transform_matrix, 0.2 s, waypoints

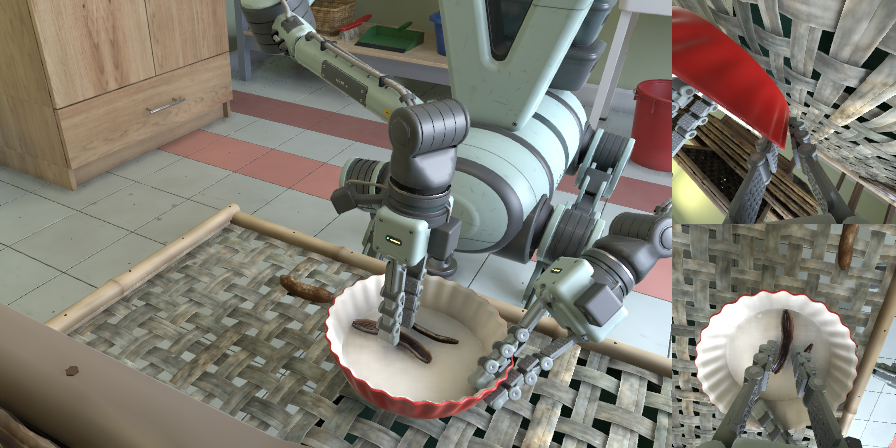R 565 50 446, 0 -6 -100, -100 7 0, 25. L 583 174 424, 76 -41 -51, -8 72 -69, 14. Camera 1060 247 896, -74 -43 -52, -51 86 2
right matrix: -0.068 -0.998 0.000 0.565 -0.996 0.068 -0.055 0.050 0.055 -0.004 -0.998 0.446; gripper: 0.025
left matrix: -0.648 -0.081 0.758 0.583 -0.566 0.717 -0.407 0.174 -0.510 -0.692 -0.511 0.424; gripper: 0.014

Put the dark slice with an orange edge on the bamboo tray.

right matrix: -0.067 -0.998 0.000 0.565 -0.996 0.067 -0.055 0.050 0.055 -0.004 -0.998 0.437
left matrix: -0.648 -0.081 0.757 0.583 -0.578 0.700 -0.419 0.174 -0.496 -0.709 -0.501 0.427; gripper: 0.000
